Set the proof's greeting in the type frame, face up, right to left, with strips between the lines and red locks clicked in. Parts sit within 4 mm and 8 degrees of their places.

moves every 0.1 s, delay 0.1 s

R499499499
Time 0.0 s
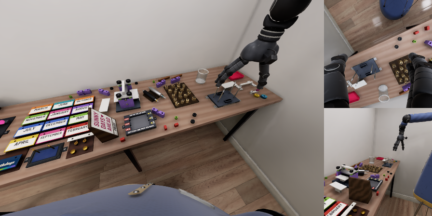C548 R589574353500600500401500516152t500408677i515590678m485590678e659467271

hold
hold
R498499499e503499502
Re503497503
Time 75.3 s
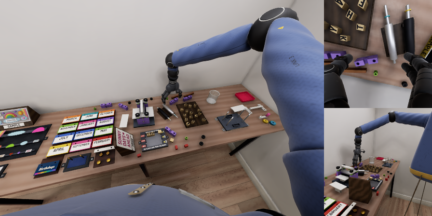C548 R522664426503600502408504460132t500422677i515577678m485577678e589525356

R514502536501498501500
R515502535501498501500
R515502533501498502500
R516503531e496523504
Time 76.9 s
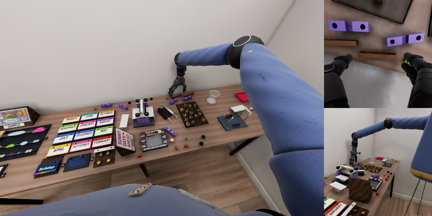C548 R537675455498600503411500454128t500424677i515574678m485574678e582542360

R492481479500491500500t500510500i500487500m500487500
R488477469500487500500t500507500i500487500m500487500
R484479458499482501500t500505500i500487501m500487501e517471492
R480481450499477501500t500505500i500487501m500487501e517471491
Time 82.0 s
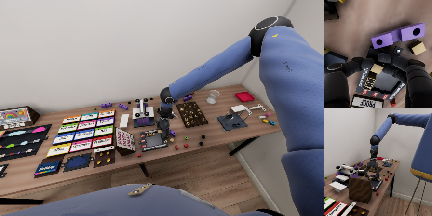C548 R498684352488599497550504414012t500480658i515508659m485520660e592529357

R499484499
R500473499499502500500t500504499
R502467499497505501500e514478491
R509474500491515502500e527489489
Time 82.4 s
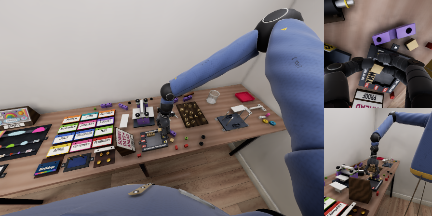C548 R500672352487599495544501410011t500480659i515507658m485520660e596521354

R515486501486525502500e540508489
R519493502483530502500e544518488
R520497501481531501500e542521488
R518499500481529499500e534522490
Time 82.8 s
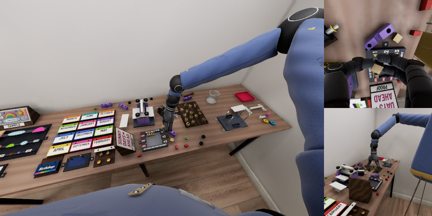C548 R507669352480596479506480402011t500480659i515507658m485520660e613526349

R517499501481529498500e530522490
R518499500480529496500
R519499500479527495500
R519500501478527494500
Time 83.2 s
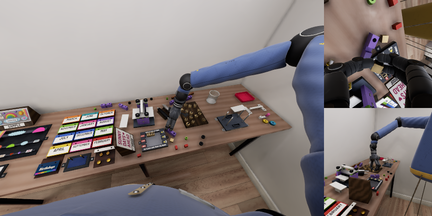C548 R516669352471586459459450424011t500480659i515507658m485520660e626536345

R518500501478526492500
R519501500477525491500
R518501500477525490500e510521494
R518501500477523488500
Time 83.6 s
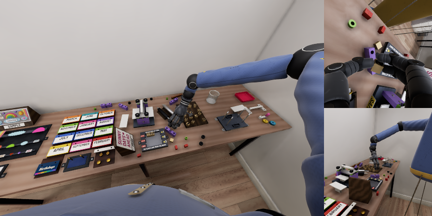C548 R524669353464576445431439461011t500480659i515507658m485520660e633546341

R518501500476522487500
R518502500475521486500
R518503500475519486500
R517505500474518485500
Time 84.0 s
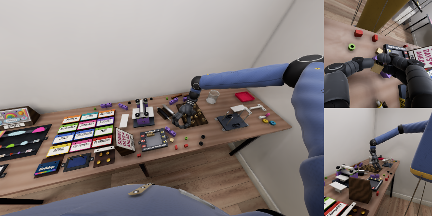C548 R532670353458560432414450509011t500480659i515507658m485520660e634555340

R516508500476516485500
R511518499483510489500
R505526499491504494500
R501526499496501497500e481514508
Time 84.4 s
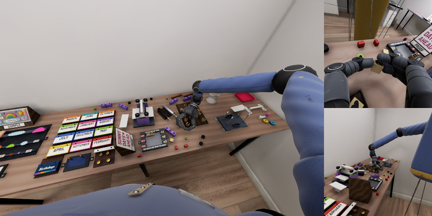C548 R538678353455548425411471535011t500480659i515507658m485520660e629565343

R499521499e486510505
R499514498e491507503
R499507499e494504501
R499502499e495501501
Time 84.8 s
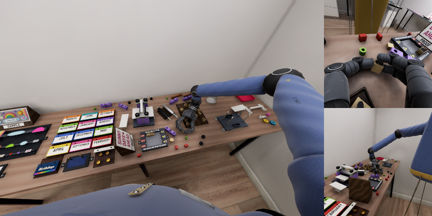C548 R538684353455548424411472535011t500480659i515507658m485520660e626568344

Re496501501
hold
R499500499
Rt500502499m500495498
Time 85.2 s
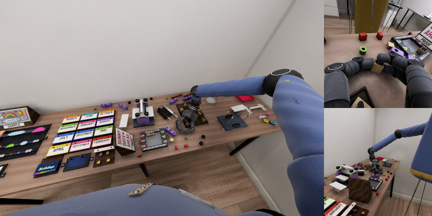C548 R538684353455548425411472535011t500480659i515507658m485520660e626568344

Rt500501500m500498499
Rt500499500i500501500m500501500
Rt500498500i500503500m500502500
Rt500496500i500504500m500503500
Rt500495500i500505500m500504500
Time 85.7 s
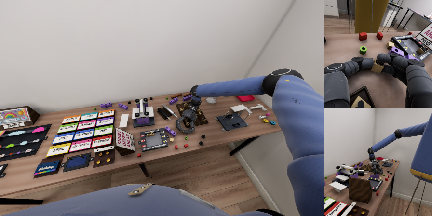C548 R538684353455548425411472535014t500478659i515508658m485522660e626568344

Rt500491501i500517501m500509500
Rt500494500i500517501m500506499
Rt500497500m500502500
Ri500506501m500499500
